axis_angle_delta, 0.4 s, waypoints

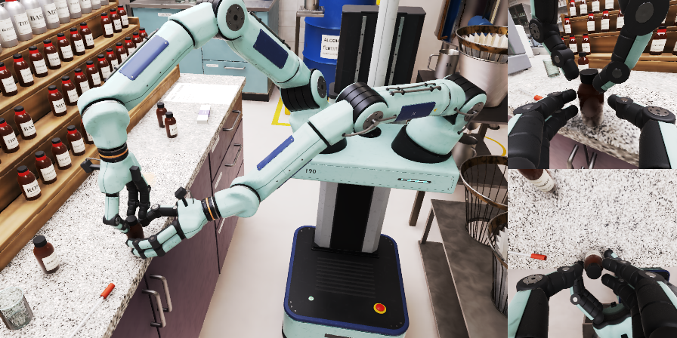R 581 -585 98, 0 0 -100, -100 8 0, 32, tips 0 -28 176, 15 26 178, -15 27 178. L 575 -580 40, 37 -89 -26, -92 -38 0, 52, tips 0 38 176, 15 -36 178, -15 -37 178. Camera 1229 -157 722, -81 -16 -56, -18 98 -1

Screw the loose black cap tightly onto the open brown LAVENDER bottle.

right position: 0.0 0.0 0.4; gripper: 4.1; thumb: 0.0 -0.6 0.1; index: 0.0 0.7 0.0; middle: 0.0 0.5 0.0
left position: -0.2 0.4 0.1; gripper: 6.0; thumb: 0.0 0.6 0.0; index: 0.0 -0.5 0.0; middle: 0.0 -0.5 0.0
